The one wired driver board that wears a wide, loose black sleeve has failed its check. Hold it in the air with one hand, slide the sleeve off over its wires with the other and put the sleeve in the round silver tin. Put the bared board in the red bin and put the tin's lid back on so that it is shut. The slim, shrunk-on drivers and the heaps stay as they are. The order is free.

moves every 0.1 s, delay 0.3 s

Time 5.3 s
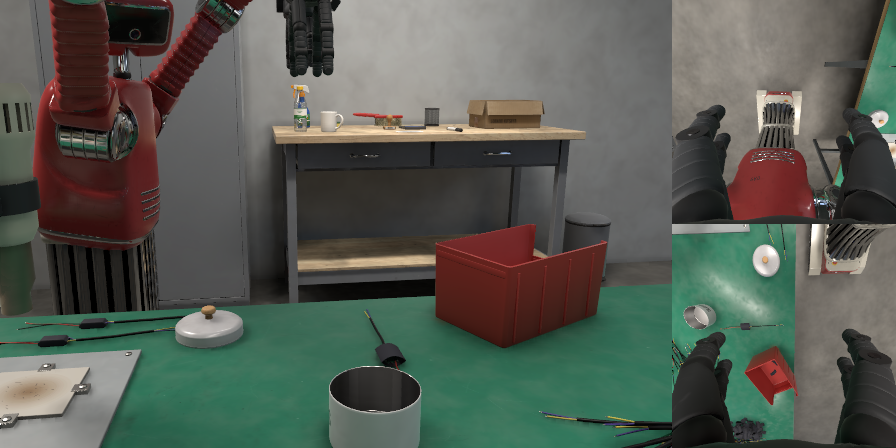C514 R493492476500600500487500599126t518426647i518574647m482574647r482426647e415455463 L483486582500600500513500401126t518574647i518426647m482426647r482574647e429449640

R499499500 L499499500
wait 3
L499498500
hold
R499498500
hold
hold
R499499500 L499499499
R501504498500497500500t500504500i500496500m500496500r500504500 L499501497500496500500t500496500i500504500m500504500r500496500
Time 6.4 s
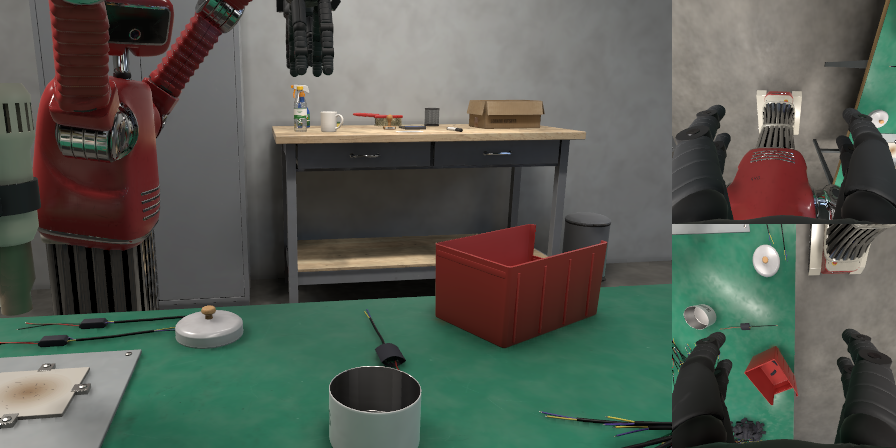C514 R493492476500600500487500599126t518426647i518574647m482574647r482426647e415455463 L483486582500600500513500401126t518574647i518426647m482426647r482574647e429449640

R503509495500493500500t500507500i500493500m500493500r500507500 L499503494499492500500t500493500i500507500m500507500r500492500
R506515493500488500500t500510500i500491500m500491500r500509500 L500506490498487501500t500490500i500510500m500510500r500490500
R508520491500485500500t500510500i500490500m500490500r500510500 L501508487497484501500t500490500i500510500m500510500r500490500
R510526489500482500500t500508500i500490500m500490500r500510500 L501511484497480501500t500492500i500510500m500510500r500490500
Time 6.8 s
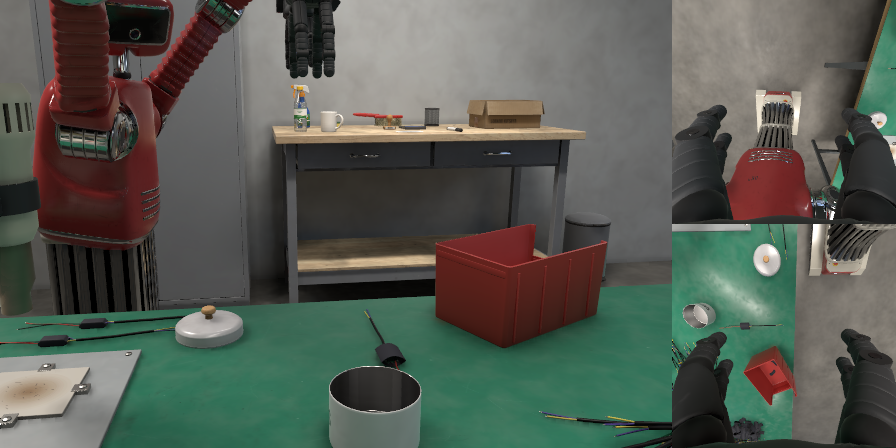C514 R493493475500600500484500599126t518429647i518571647m482571647r482429647e415456462 L483486581500600500517500401126t518571647i518429647m482429647r482571647e429449639

R511531487500478500500t500506500i500490500m500490500r500510500 L500512481497476501500t500494500i500510500m500510500r500490500
R512533485500476499500t500505500i500489500m500489500r500511500 L500513479496474501500t500495500i500511500m500511500r500490500
R513534485500475499500t500506500i500489500m500489500r500511500 L501514479496472501500t500494500i500511500m500511500r500489500e497499489
R513534485500475500500t500507500i500489498m500489498r500511498 L501515479496472502500t500493500i500511500m500511500r500489500e499500489
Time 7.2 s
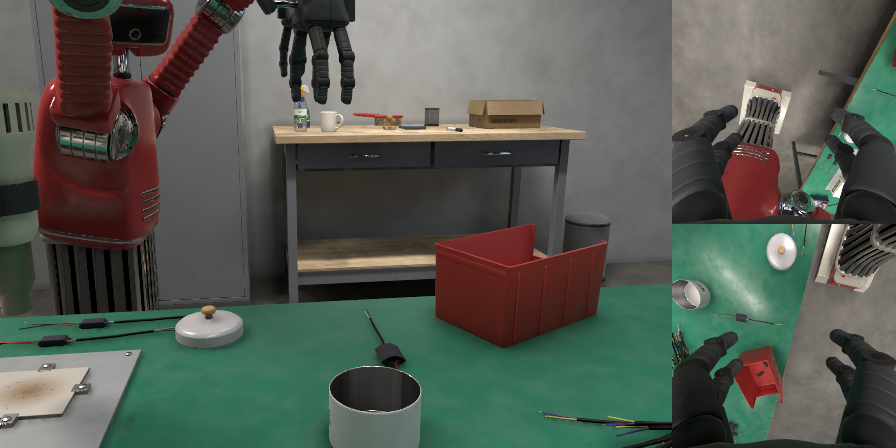C514 R497503471499600500461500592101t518441647i518558647m482558647r482442647e417461459 L483491575499600496541497409102t518559647i518442647m482442647r482558647e430450637

R513534485500476500500t500508499i500489493m500489493r500511493 L500514479496473502500t500492500i500511500m500511500r500489500e504504494
R513535485500475499500t500508500i500489489m500489489r500511489 L500515479495473502500t500492500i500511500m500511500r500489500
R513535486500475499500t500508496i500490486m500490486r500510486 L501515479495473502500t500492500i500511500m500511500r500489500
R513534485500475500500t500509492i500491490m500491490r500509490 L501514479494474504500t500492500i500511500m500511500r500489500
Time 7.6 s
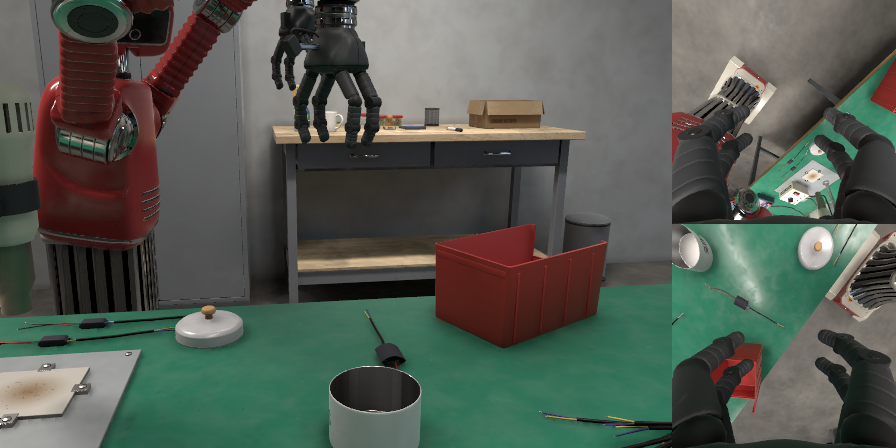C514 R502517466500600500434500575082t518448647i518546647m482546647r482454647e422469454 L484497567499600491571494430083t518552647i518454647m482454647r482546647e429450632

R513534485500475500500t500509489i500497495m500497495r500503495 L500513480492474506500t500492500i500505500m500505500r500495500e506505499
R514535485500475499500t500509488i500498499m500498499r500502499 L501514481490475507500t500491500i500504500m500504500r500496500e510507505
R513536485500475499500t500508493 L501514481489475507500t500490500e509507507
R513536486500475499500t500507501i500491497m500491497r500509497 L500513481489476507500t500492498i500514497m500514497r500486497e505504505
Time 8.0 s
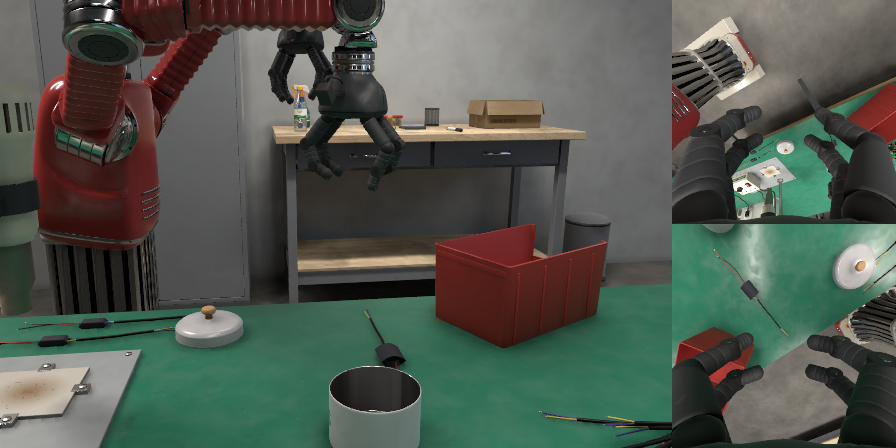C514 R509534458499600500409499542053t518461641i518530631m482530631r482470631e427477451 L484504557500598482594494467057t518541647i518468647m482468647r482532647e431452629

R513539485500475499500t500495505i500499500m500499500r500501500 L500514481489475508500t500499500i500501500m500501500r500499500
R511540488500480499500t500497499 L501513481488476508500t500499500i500499500m500499500r500501500
R507540491500485500500t500502495 L501514481488476508500i500494501m500494501r500506501
R504535495500491499500t500507496i500492497m500492497r500508497 L500513482488476508500i500497500m500497500r500503500
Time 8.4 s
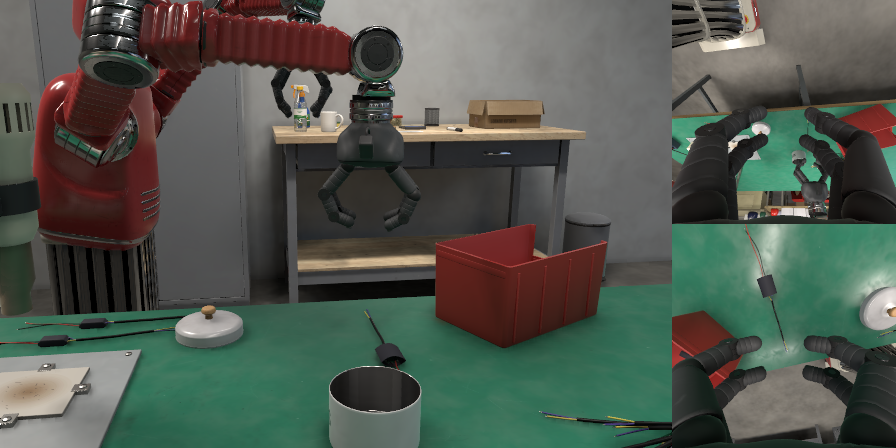C514 R515550452500600500400500506039t518471634i518526629m482526629r482474629e432484450 L485511548499594467600503504038t518529646i518476646m482476646r482524646e434454631

R502529497500495499500t500500499i500501500m500501500r500499500 L499514481488477509500
R500521499t500501499i500501500m500501500r500499500 L500514481488478510500
R500515500t500500499i500505501m500505501r500495501 L501515481486479512500
R499507500 L500514482485482514500
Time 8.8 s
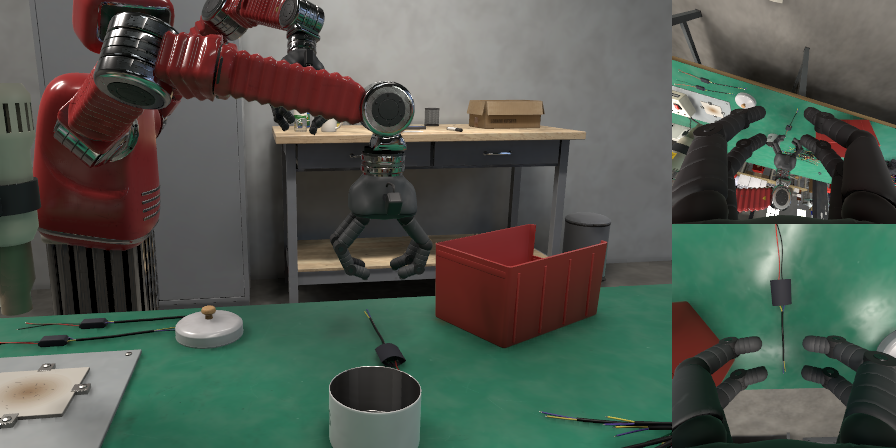C514 R518567449500600501401500486037t518472631i518524629m482524629r482476629e437491450 L486517539502587451591519537042t518529647i518471646m482471646r482529646e435455632

L500513483484484516500
L501512484483486516500
L501513484483487516500
L501513483482487517500
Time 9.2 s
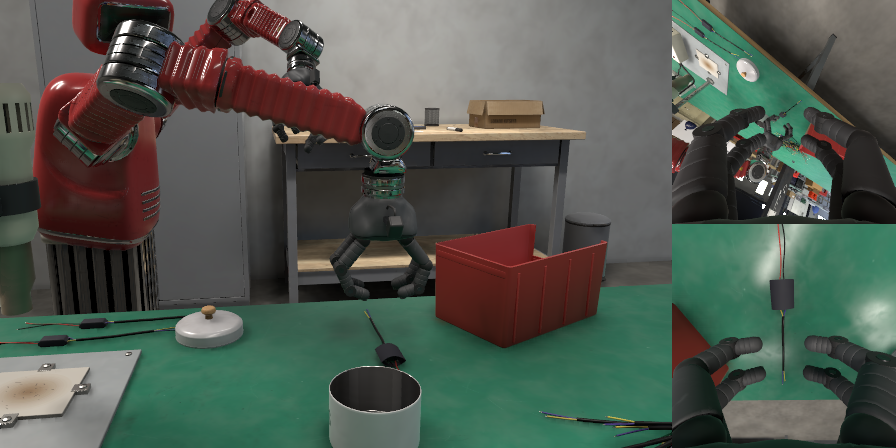C514 R518573448500600500401500485041t518471630i518528630m482528630r482471630e438493450 L486523531503576435571544555043t518529646i518471646m482471646r482529646e438458634

L500514483482487517500
L500513483482487517500
L499513483483487517500
L499513484483487516500
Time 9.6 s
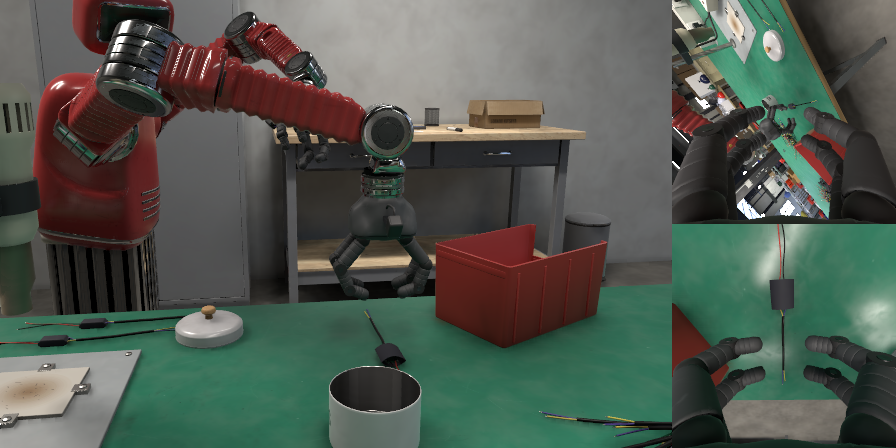C514 R518573448500600501401500485042t518471630i518529630m482529630r482471630e438493450 L487529523500557418545573551043t518529646i518471646m482471646r482529646e447468639

L500511485484488515500
L500510487487490513500
L499508489489492510500
L499505492492494507500
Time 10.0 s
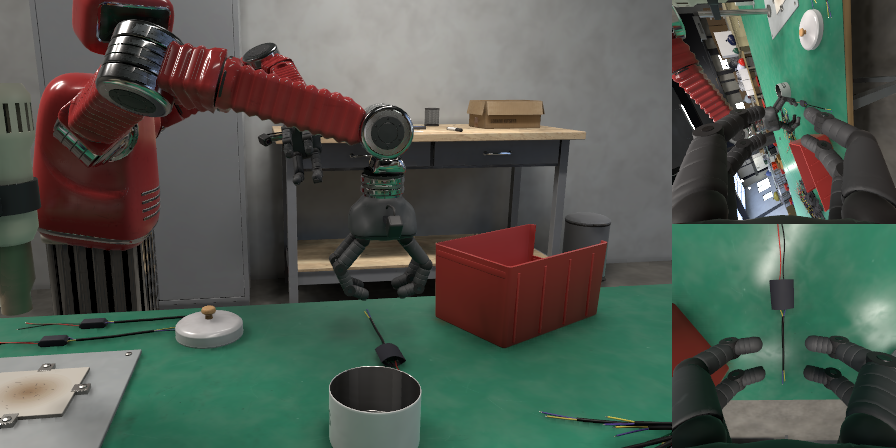C514 R518573448500600501401500485042t518471630i518529630m482529630r482471630e438493450 L487535516506537407516592537043t518529646i518471646m482471646r482529646e456486644

L499503495494496505500
L499501497497498503500
hold
hold
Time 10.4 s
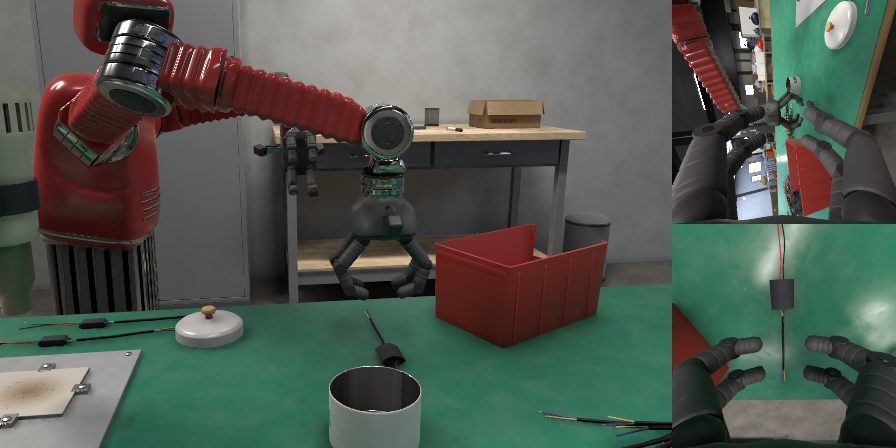C514 R518573448500600501401500485042t518471630i518529630m482529630r482471630e438493450 L488537511512524404499597524043t518529646i518471646m482471646r482529646e461503645

hold
hold
hold
R499497500 L498497500
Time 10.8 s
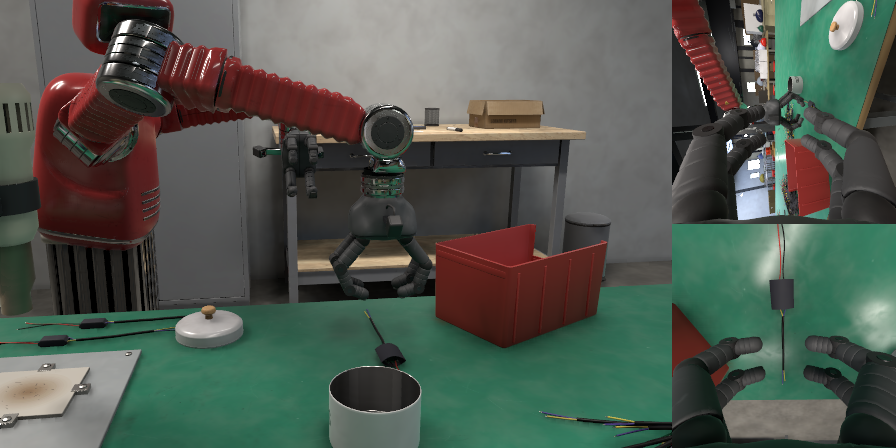C514 R518573448500600501401500486042t518471630i518529630m482529630r482471630e438493450 L487538511512523403497597523043t518529646i518471646m482471646r482529646e462507646

hold
hold
hold
R499505500t500504500i500499500m500499500r500501500
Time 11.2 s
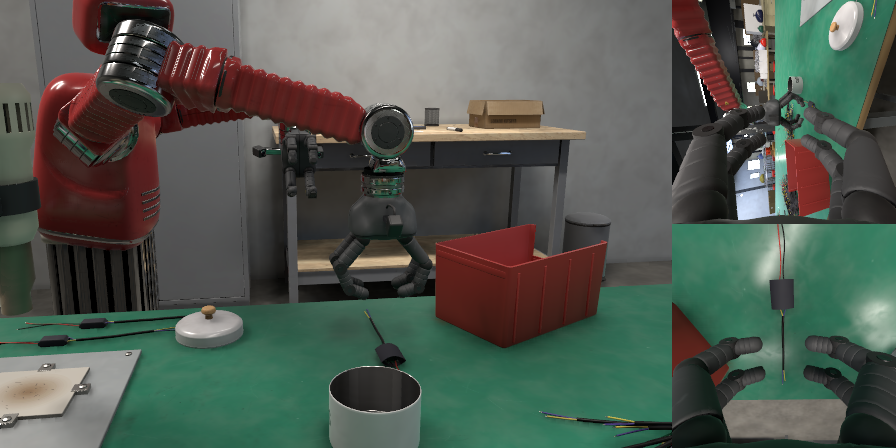C514 R518572448500600501401500486042t518471630i518529630m482529630r482471630e438493450 L487538511512523403497597523043t518529646i518471646m482471646r482529646e462506646

R499513500t500507500i500495500m500495500r500505500
R499520500499501500500t500510500i500492500m500492500r500508500e504510499
R500523500499502500500t500509500i500490500m500490500r500510500
R500521500t500498499i500498499m500498499r500502499
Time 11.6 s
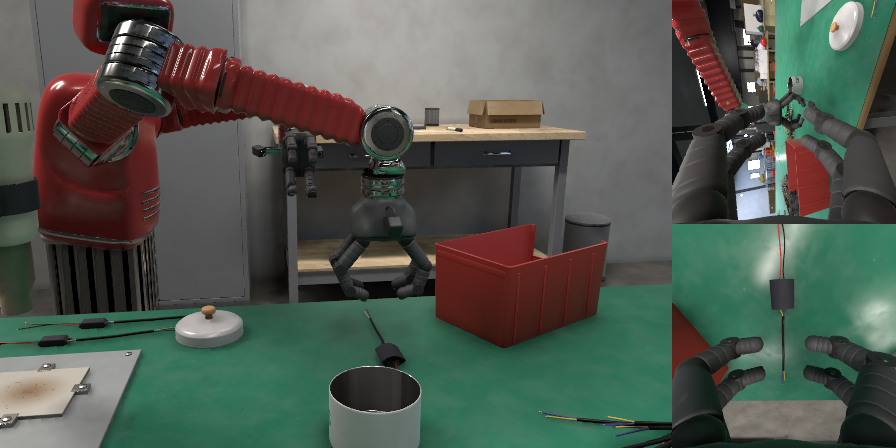C514 R518573449500600500401500485041t518472630i518529630m482529630r482471630e438493450 L487538511512523403497597523043t518529646i518471646m482471646r482529646e462506646

R500518500t500503497i500489495m500489495r500511495
R500515500t500497501i500498501m500498501r500502501
R499513500t500501501i500497502m500497502r500503502
R499512500t500502502
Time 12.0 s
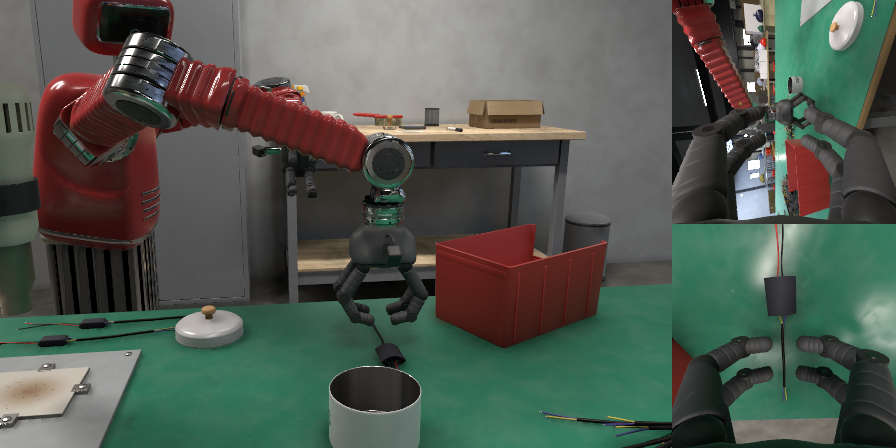C514 R518583448499600500401499487023t518482630i518520630m482520630r482480630e440497450 L487538511512523403497597523043t518529646i518471646m482471646r482529646e462506646

R499509500t500507497i500490496m500490496r500510496
R500504500t500501500i500499500m500499500r500501500
Rt500500501i500502501m500502501r500498501
hold
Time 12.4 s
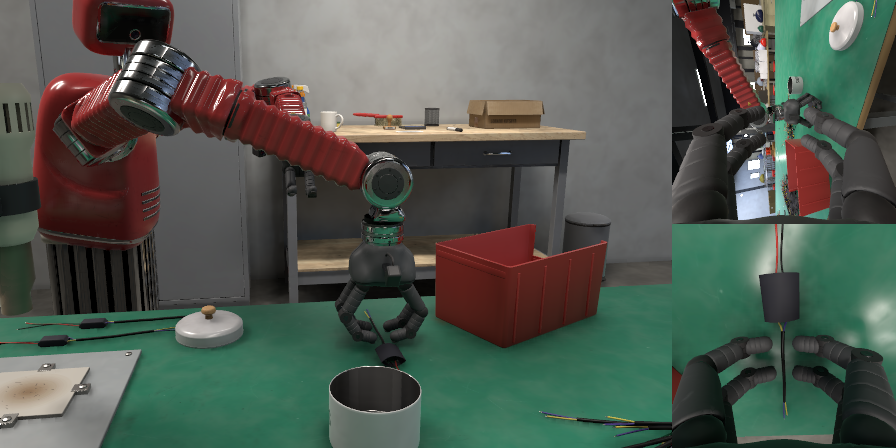C514 R518590448499600500401499487017t518483631i518516630m482516630r482484630e442499450 L487538511512523403497597523043t518529646i518471646m482471646r482529646e462506646

hold
R499499500
R499500500
hold
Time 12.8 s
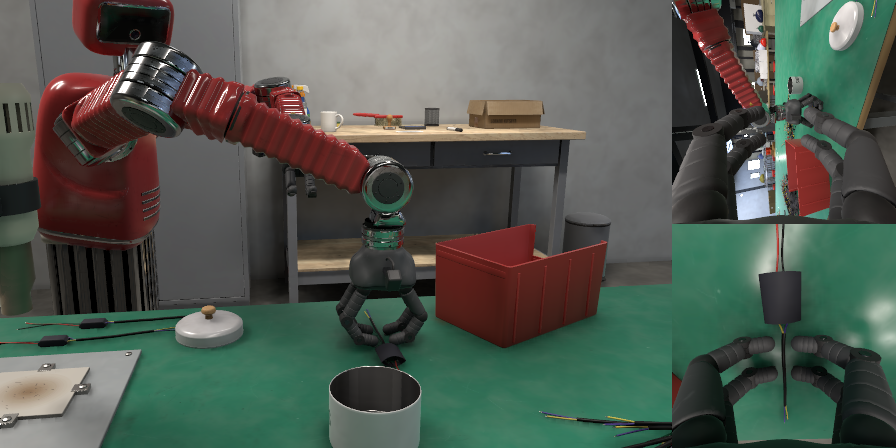C514 R518591449500600500401500487016t518484631i518515630m482515630r482485630e442500451 L487538511512523403497597523043t518529646i518471646m482471646r482529646e462506646

R499500500
hold
hold
Rt500502500i500499500m500499500r500501500
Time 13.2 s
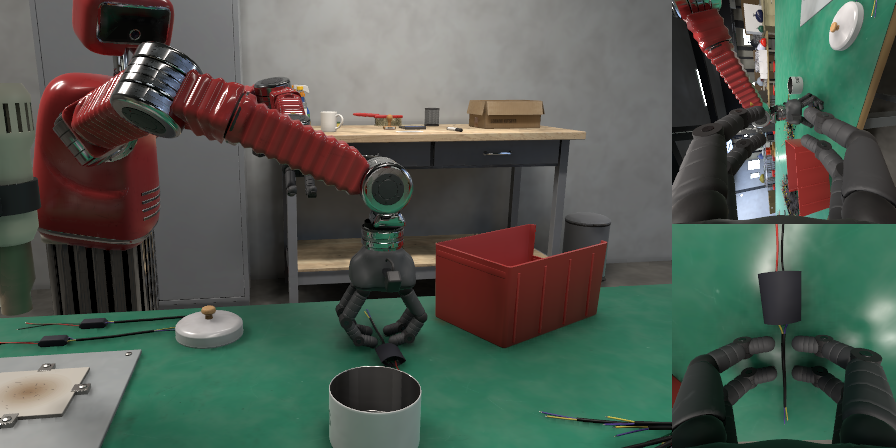C514 R518591449500600500401500487016t518484631i518516630m482516630r482484630e443500451 L487538511512523403497597523043t518529646i518471646m482471646r482529646e462506646

Rt500505500i500495500m500495500r500505500
Rt500505500
R499500500t500504500i500495500m500495500r500505500
Rt500503500i500495500m500495500r500505500
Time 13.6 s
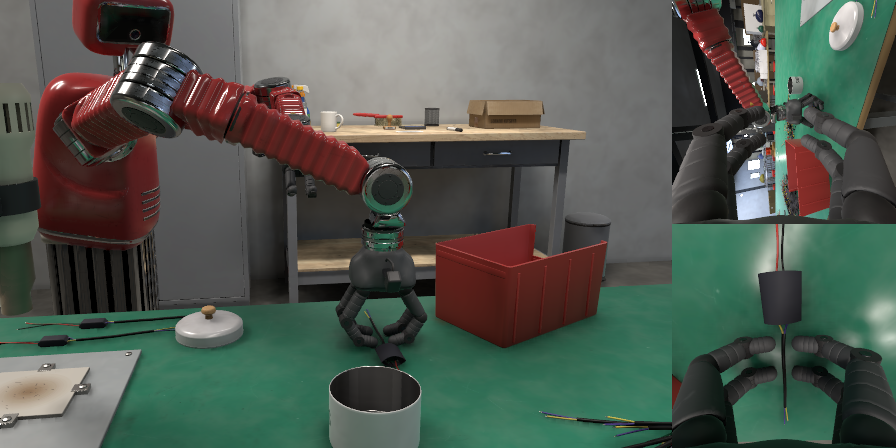C514 R518591449500600500401500487015t518485631i518516630m482516630r482484630e443500451 L487538511512523403497597523043t518529646i518471646m482471646r482529646e462506646

Rt500503500i500495500m500495500
Rt500503500i500495500m500495500r500504500
Rt500499499i500499499m500499499r500501499
R499499499t500501498i500496497m500497497r500504497
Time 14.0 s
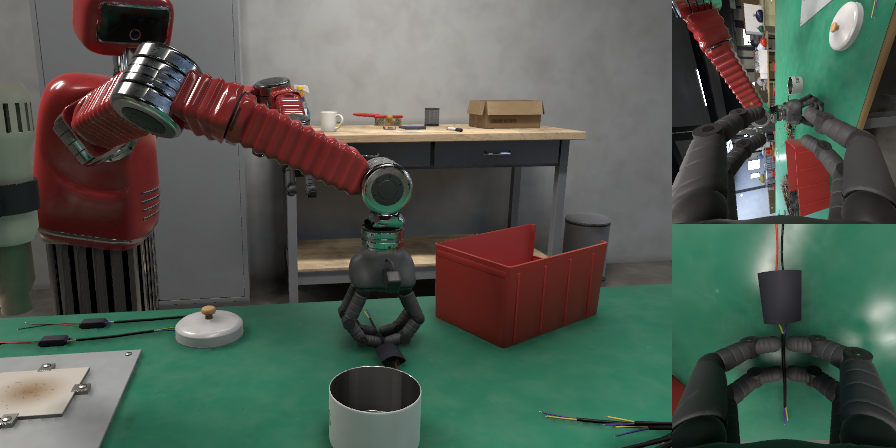C514 R518591449500600500401500487003t518491630i518509630m482509630r482491630e443500451 L487538511512523403497597523043t518529646i518471646m482471646r482529646e462506646

Rt500502498m500496497r500505497
R499499500r500504498
hold
R500499500
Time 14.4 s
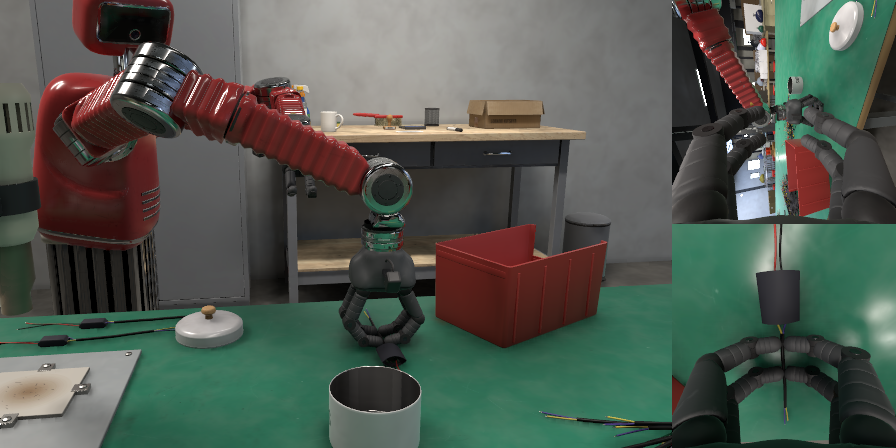C514 R518591449500600500401500487002t518490630i518508630m482508630r482492630e443500451 L487538511512523403497597523043t518529646i518471646m482471646r482529646e462506646

hold
R500500500
R499500500
hold
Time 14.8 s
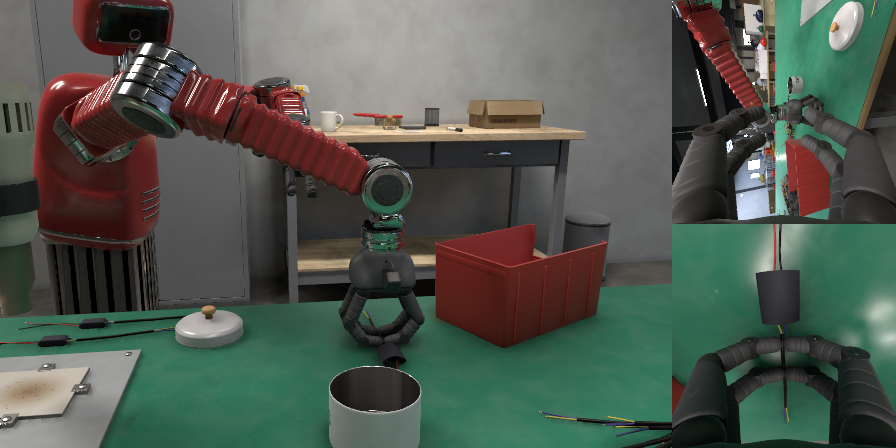C514 R518591449500600500401500487001t518491630i518508630m482508630r482492630e443500451 L487538511512523403497597523043t518529646i518471646m482471646r482529646e462506646

hold
R499495500 Lt500497500i500503500m500503500r500497500
R499491500 Lt500495500i500505500m500505500r500495500
R499487500
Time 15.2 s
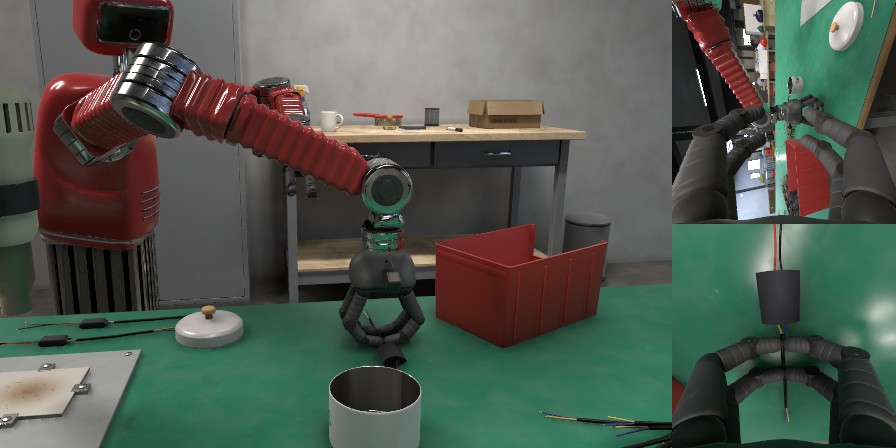C514 R518592449500600500401500487000t518491630i518507630m482508630r482492629e443500451 L487538511512523403497597523043t518529646i518471646m482471646r482529646e462506646

R499483500 Lt500493498i500511497m500511497r500489497
R500477500 Lt500499500i500501500m500501500r500499500
R499470501500502500500
R498465507501509501500
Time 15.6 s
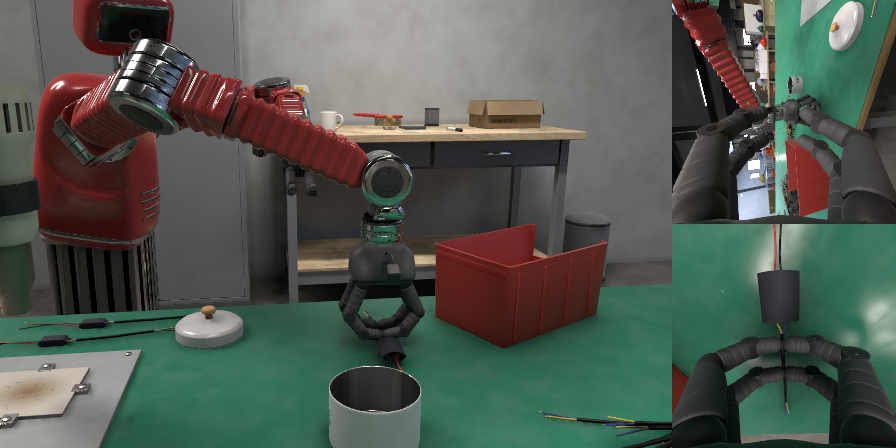C514 R518589449500600500401500487001t518491630i518507630m482508630r482492630e442499450 L487538511512523403497597523034t518525646i518475646m482475646r482525646e462506646

R497464514502517502500
R497470521502525503500
R497477525503530504500
R496481526503532505500
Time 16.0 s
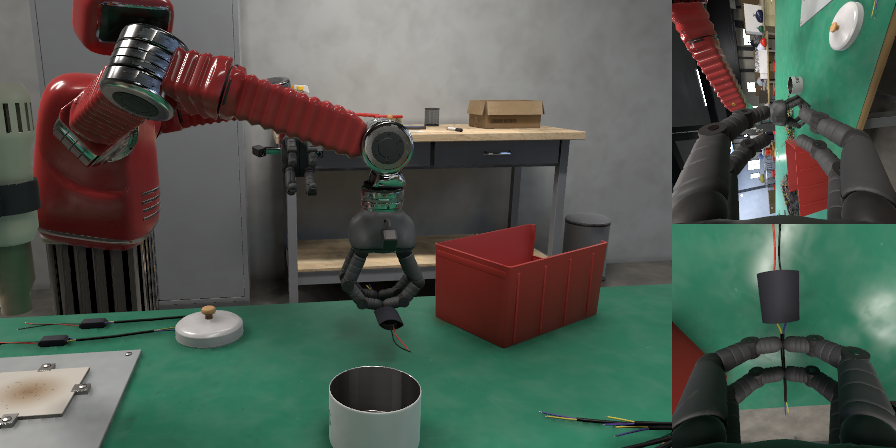C514 R518576450499600501400499496001t518491630i518507630m482508630r482492630e439494450 L487538511512523403497597523032t518524646i518476646m482476646r482524646e462506646

R496481527503533505500e500491505
R495481528503533504500e499490504
R495482527504533504500
R495481527504534504500
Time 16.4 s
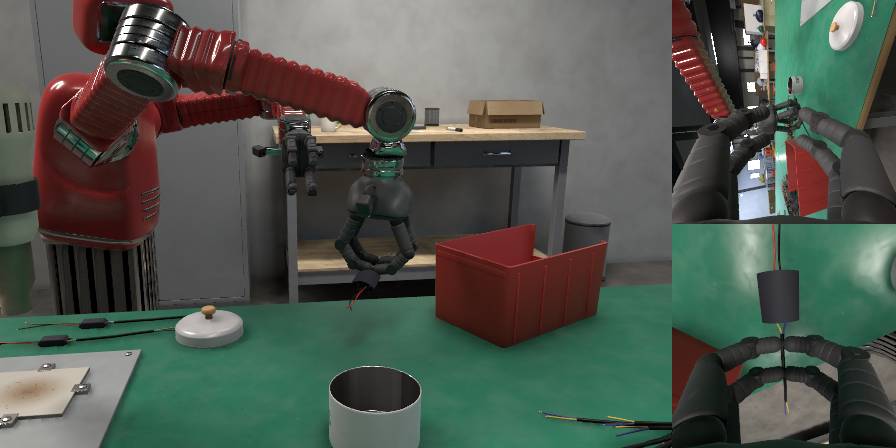C514 R517566461495600506408493539001t518491630i518507630m482508630r482492630e440488453 L487538511512523403497597523032t518524646i518476646m482476646r482524646e462506646

R495481527503533504500 L500500499
R496482525503531504500 L501505493
R496483525503530504500 L502511486
R496486520503525504500 L503514477499499500500
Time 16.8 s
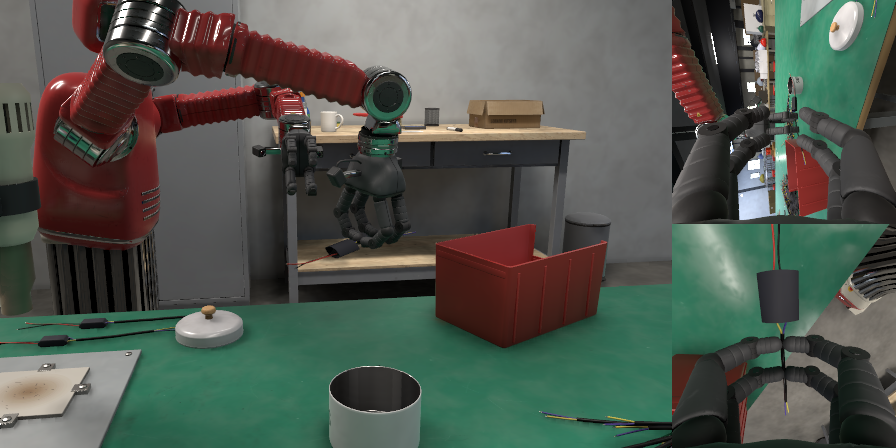C514 R515559473494599514438486577001t518491630i518507630m482508630r482492630e439483455 L487538511512523403497597523032t518524646i518476646m482476646r482524646e462506646

R496488516503521503500 L503513472
R497490513502516502500 L502509473
R498492509501511501500 L502505480
R499495505 L501501490
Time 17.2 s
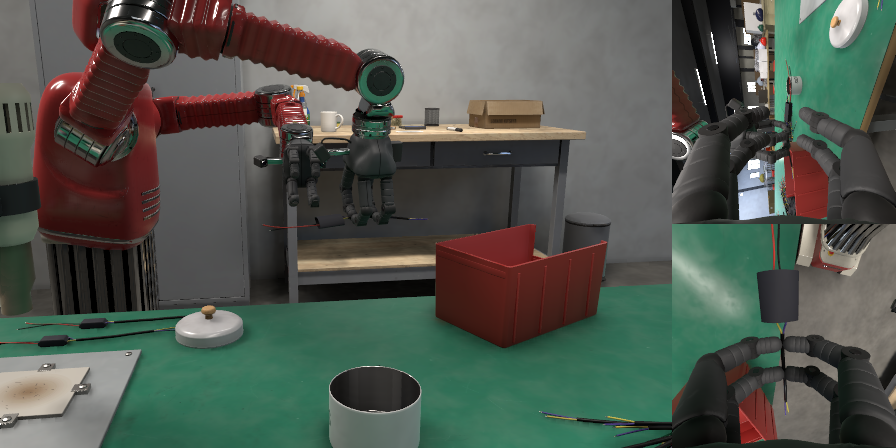C514 R514553483496598520474480594001t518491630i518507630m482508630r482492630e437477457 L489543503513522403496598522032t518524646i518476646m482476646r482524646e462511640

R499498502501502500500
hold
L499499500
hold
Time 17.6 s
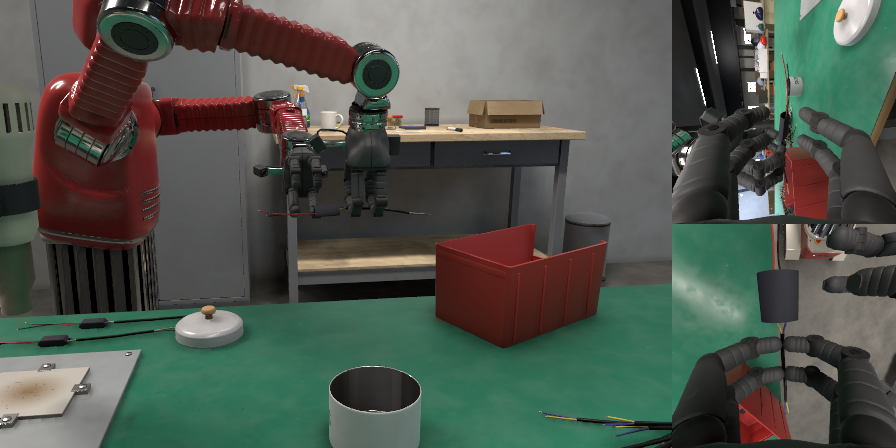C514 R513551486497598522487478597001t518491630i518507630m482508630r482492630e436474459 L489545496513522403497598522032t518524646i518476646m482476646r482524646e462515631

hold
L499499496502500498500t500499500i500501500m500501500r500499500
L500500491503501497500t500498499i500503499m500503499r500497499
L500502485504501496500t500494499i500508498m500508498r500492498
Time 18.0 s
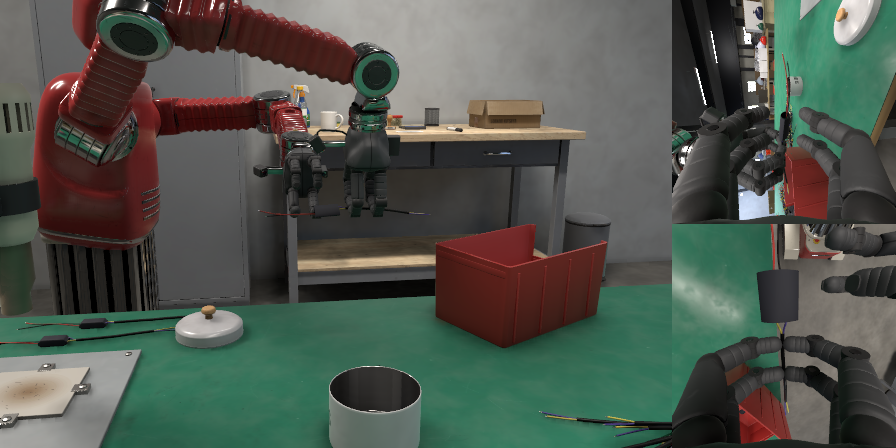C514 R513551487497597522488477597001t518491630i518507630m482508630r482492630e436474458 L490545496513522403497598522032t518524646i518476646m482476646r482524646e462515631

L501504482505501496500t500501500i500499500m500499500r500501500
L501504480t500498500i500503500m500503500r500497500
L501503480t500502501i500497502m500497502r500503502
L501503485i500499501m500499501r500501501
